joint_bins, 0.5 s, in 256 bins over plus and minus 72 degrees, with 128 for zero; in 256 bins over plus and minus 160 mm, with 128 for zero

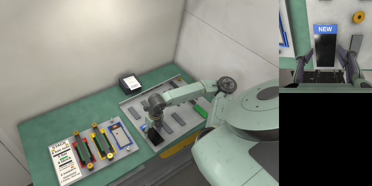R joints 61 101 -81 140 -76 87 77, 525 54 45, 0 0 -100, 4 -100 0, 75. Torso joints 588. Base. Camera 62 479 1021, 56 -39 -73, -53 -84 4

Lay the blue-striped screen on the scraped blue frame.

128 127 125 129 125 127 128 159 128 128 128 128
